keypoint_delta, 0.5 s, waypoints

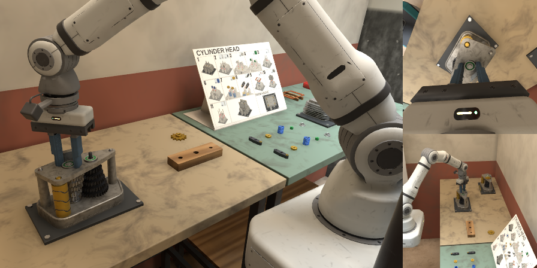R -262 366 619, 0 100 0, -100 0 10, 29. Base. Camera 496, 2 42 91, 100 -6 0

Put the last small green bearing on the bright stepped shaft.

R500485501507500498493500500
